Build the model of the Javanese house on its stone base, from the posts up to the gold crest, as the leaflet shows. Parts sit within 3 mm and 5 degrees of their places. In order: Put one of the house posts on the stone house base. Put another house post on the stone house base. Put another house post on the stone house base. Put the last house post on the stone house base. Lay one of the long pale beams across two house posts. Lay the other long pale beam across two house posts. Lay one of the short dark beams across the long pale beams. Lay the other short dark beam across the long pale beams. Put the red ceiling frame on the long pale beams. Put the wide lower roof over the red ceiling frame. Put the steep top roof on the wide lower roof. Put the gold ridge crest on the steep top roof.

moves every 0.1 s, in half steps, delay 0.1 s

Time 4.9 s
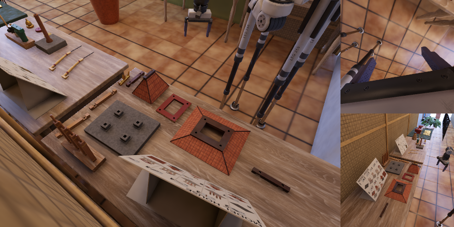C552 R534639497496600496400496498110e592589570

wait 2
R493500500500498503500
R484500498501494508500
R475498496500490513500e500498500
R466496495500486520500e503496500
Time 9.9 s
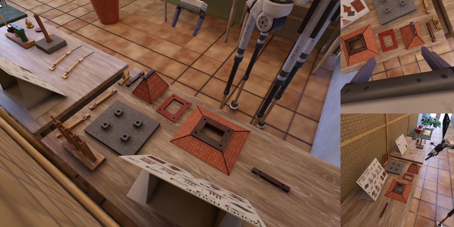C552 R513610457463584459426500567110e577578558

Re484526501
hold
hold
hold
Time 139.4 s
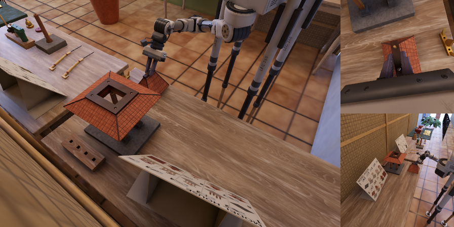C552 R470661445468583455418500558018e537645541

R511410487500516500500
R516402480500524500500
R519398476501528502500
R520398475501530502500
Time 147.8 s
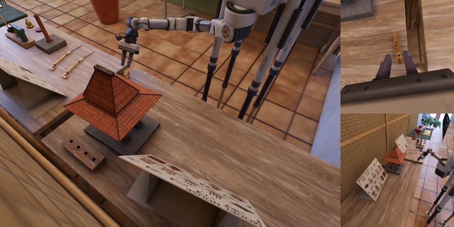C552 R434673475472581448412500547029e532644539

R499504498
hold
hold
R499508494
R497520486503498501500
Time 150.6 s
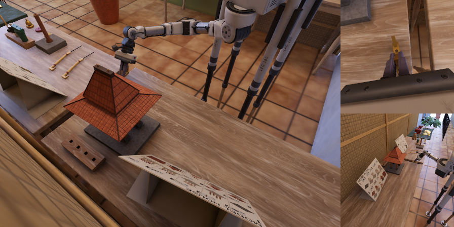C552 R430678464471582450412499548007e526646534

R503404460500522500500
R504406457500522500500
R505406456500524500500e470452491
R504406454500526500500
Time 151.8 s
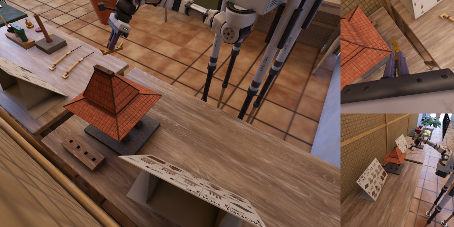C552 R432619437450581470448499586007e506605523

R506416444500532500500
R508424441501534502500
R509436438501536502500
R509450438500536500500
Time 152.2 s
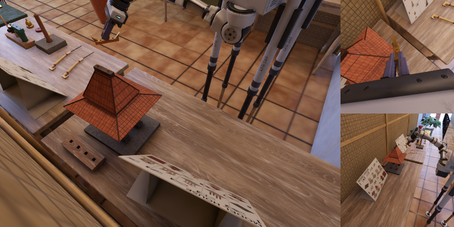C552 R434598424444581484472499596007e500587509

R509462438500536500500
R509472438501536502500
R511482437501536502500
R511490437500536500500
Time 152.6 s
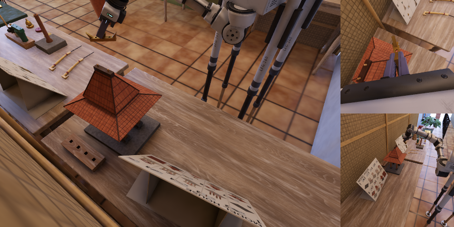C552 R436589410442581500499499600007e497575490

R511496437498536501500
R511500437499536503500
R512500436501536502500
R512502436500536500500
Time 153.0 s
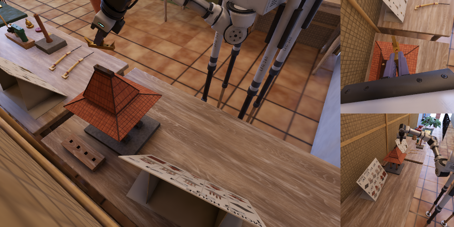C552 R438588398443581514523500597007e496570469

R511506441500534500500
R511514450500528500500
R507518467500518500500
R502518483500508500500
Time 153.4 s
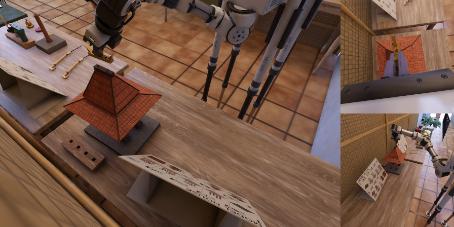C552 R441589384450581529550500587007e497570448

R502512495498504501500
R501506497
R500504500500500500500
R500502500
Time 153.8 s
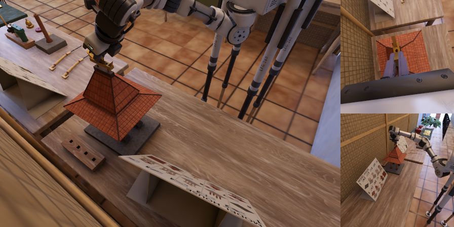C552 R441592381451581531554501584007e497571445

hold
hold
R500502500
R499504503
R497506504
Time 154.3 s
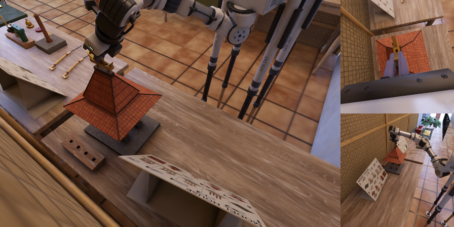C552 R441593381451581531554500584007e497572445

R497506504
R497508504
R499508503
R500508500
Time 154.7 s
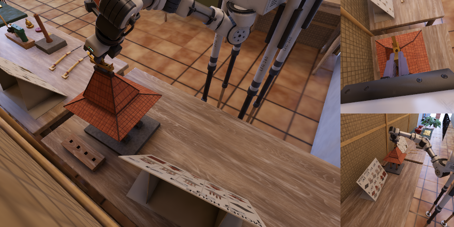C552 R440594382451581531554500584007e497572446

R500508500
R500510500
R500510500
R500508500
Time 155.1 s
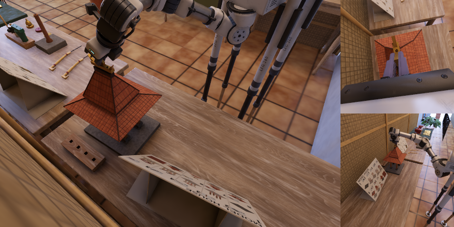C552 R440596382451581531554500584007e496573446

R500508500
R500506500497500499500
hold
R500502500500500500500
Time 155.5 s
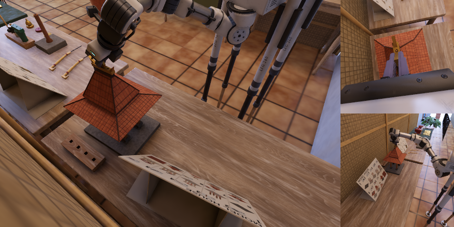C552 R440597382451582530554501584007e495574447

hold
hold
R500502500500500500521
hold
hold
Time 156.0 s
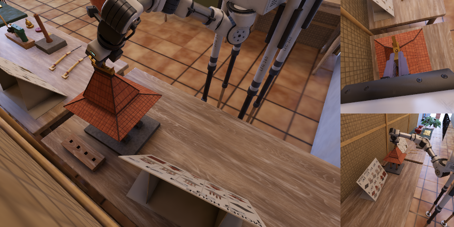C552 R440597382451581531554501584007e495574447

hold
hold
hold
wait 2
R505490497
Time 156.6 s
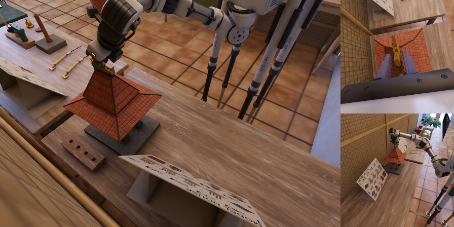C552 R440598382451581531554501584028e495574447

R514478492
R525458484
R537442480500496500506
R542436486500484500500
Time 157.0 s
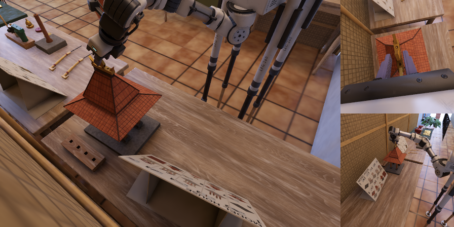C552 R444591380451581531553501584028e497571445

R540440494500472500513
R533454502500466500500
R526466506500464500507
R523472508500464500500
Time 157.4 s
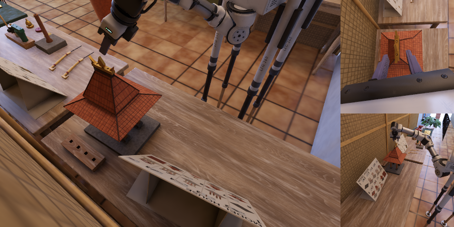C552 R453580379445581519534501594047e500565449

R523474508500466500506
R522476511502466499500
R521478509502464499505
R518480508500468500500
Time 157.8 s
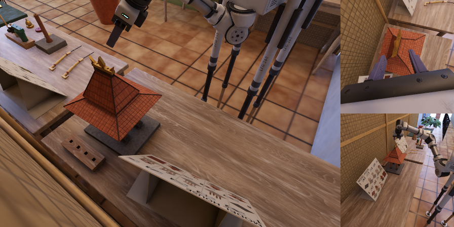C552 R458574381442581505508500600058e500562459

R518482508500472500500
R515486506499480498500
R508492502499488498500
hold
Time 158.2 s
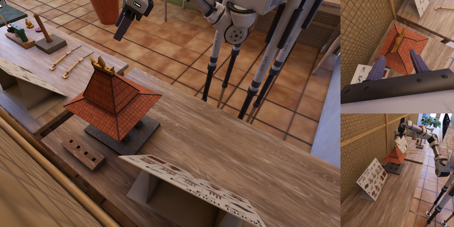C552 R461570382442581493489500599058e500562466

R500500500
R500500500500500500500
hold
hold
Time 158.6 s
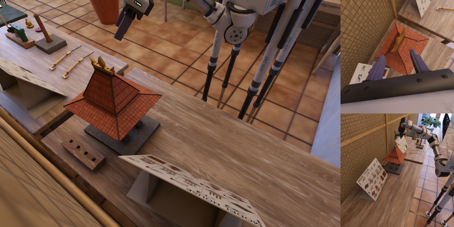C552 R461570382442581493488500599058e500563467

hold
hold
hold
hold
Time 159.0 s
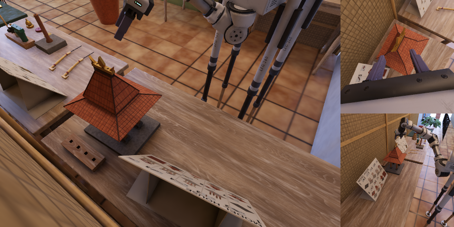C552 R461570382442581493488500599058e500563467

done
